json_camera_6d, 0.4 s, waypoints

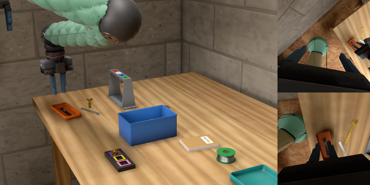R -299 -9 1560, 4 95 32, 85 -20 49, 25. L -543 -252 1598, 3 95 31, 89 12 -44, 110. Camera 554, -3 -95 -32
{"right": {"position": [-0.299, -0.009, 1.560], "rotation": [-0.530, -0.252, 0.810, 0.847, -0.198, 0.492], "gripper": 0.025}, "left": {"position": [-0.543, -0.252, 1.598], "rotation": [0.450, -0.292, 0.844, 0.892, 0.117, -0.436], "gripper": 0.110}}

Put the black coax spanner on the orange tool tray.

{"right": {"position": [-0.300, -0.047, 1.548], "rotation": [-0.530, -0.246, 0.812, 0.848, -0.193, 0.495], "gripper": 0.055}, "left": {"position": [-0.543, -0.252, 1.598], "rotation": [0.450, -0.292, 0.844, 0.893, 0.118, -0.435], "gripper": 0.110}}
